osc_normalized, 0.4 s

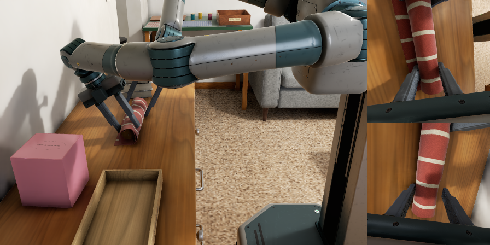R 650 -38 33, 45 8 -89, 89 0 46, 66. L 653 112 33, -45 -8 -89, -89 0 45, 44. Base. Camera 443 1077 499, 4 -90 -42, -100 -3 -2

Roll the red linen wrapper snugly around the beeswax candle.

[0.015, -0.001, 0.008, -0.006, 0.307, -0.006, 0.84, 0.011, 0.004, 0.016, -0.003, -0.307, 0.004, 0.04, 0.000, 0.000, 0.000]
